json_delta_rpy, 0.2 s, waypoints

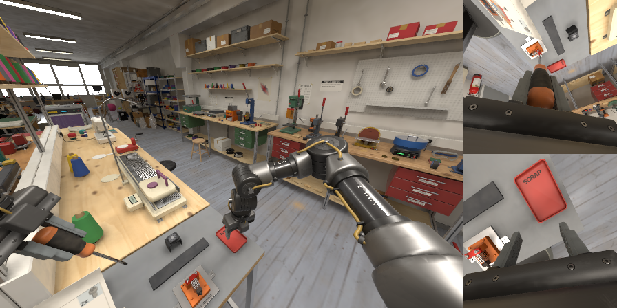R 541 -213 134, 23 1 -97, 10 -99 2, 65. L 444 187 386, 14 -43 -89, 92 -28 27, 29. Base. Camera 136 -34 672, 85 -33 -40, -36 -93 0

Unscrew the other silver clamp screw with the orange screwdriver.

{"right": {"position": {"x": 17.9, "y": -34.8, "z": 12.4}, "rotation": {"roll": 1.0, "pitch": -4.3, "yaw": -5.3}, "grip": 0.64}, "left": {"position": {"x": 6.1, "y": -28.7, "z": -17.9}, "rotation": {"roll": 8.0, "pitch": -7.7, "yaw": -23.2}, "grip": 0.00}, "base": {"forward": -0.2, "left": 0.0, "turn_left": 0.0}}
